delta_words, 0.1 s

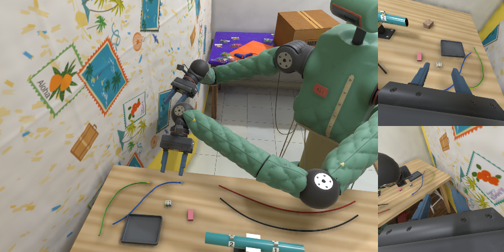R -103 669 956, -60 38 -71, -76 1 65, 50. L -89 730 637, -21 58 -79, -97 1 26, 55. Camera 1636, -3 64 77, 100 4 0

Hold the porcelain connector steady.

R left 9 down 13 near 7 tipaway 1 cw 2 tipright 1 L left 14 down 37 near 5 tipaway 2 ccw 9
